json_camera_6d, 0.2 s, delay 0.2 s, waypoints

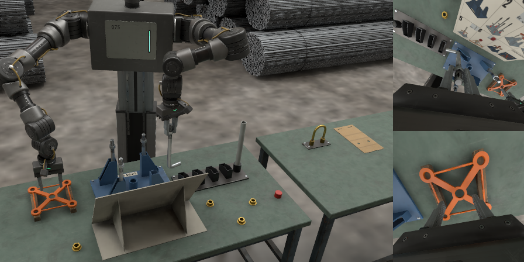R -595 224 1704, -7 84 54, -92 15 -36, 64. L -104 -1 1658, -7 84 54, -79 29 -55, 24. Base. Camera 1230, 7 -84 -54
{"right": {"position": [-0.595, 0.224, 1.704], "rotation": [0.381, 0.518, -0.766, -0.922, 0.153, -0.356], "gripper": 0.064}, "left": {"position": [-0.104, -0.001, 1.658], "rotation": [0.613, 0.459, -0.643, -0.787, 0.287, -0.546], "gripper": 0.024}, "base": [0.000, 0.000, 0.000]}

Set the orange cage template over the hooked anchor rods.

{"right": {"position": [-0.594, 0.222, 1.704], "rotation": [0.381, 0.522, -0.763, -0.922, 0.156, -0.353], "gripper": 0.064}, "left": {"position": [-0.166, -0.004, 1.643], "rotation": [0.402, 0.513, -0.758, -0.913, 0.168, -0.371], "gripper": 0.000}, "base": [0.000, 0.000, 0.000]}
